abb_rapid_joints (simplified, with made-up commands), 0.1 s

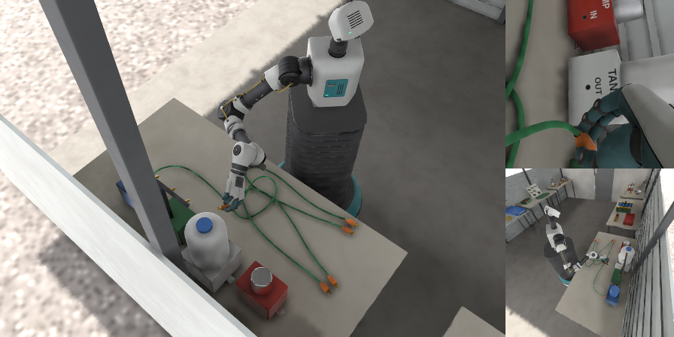R joints -1 49 121 9 -65 7, 481 -460 87, 23 -55 -80, 97 19 15, 13, tips 14 32 124, 24 59 125, 6 60 125, -10 43 56, -22 42 51. Torso joints 274. Base. Camera 1391 -372 1608, -58 1 -81, 5 100 -2
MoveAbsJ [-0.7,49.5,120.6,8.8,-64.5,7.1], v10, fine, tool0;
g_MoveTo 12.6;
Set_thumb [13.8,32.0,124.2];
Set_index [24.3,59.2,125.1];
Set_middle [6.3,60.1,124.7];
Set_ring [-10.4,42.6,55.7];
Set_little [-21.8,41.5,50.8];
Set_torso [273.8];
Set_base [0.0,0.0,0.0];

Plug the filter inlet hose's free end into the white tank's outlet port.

MoveAbsJ [-0.1,49.2,120.5,11.4,-62.5,3.5], v150, fine, tool0;
g_MoveTo 0.0;
Set_thumb [17.8,47.0,119.7];
Set_index [22.7,52.7,123.2];
Set_middle [6.2,53.7,122.0];
Set_ring [-10.7,42.8,55.3];
Set_little [-21.0,40.6,51.6];
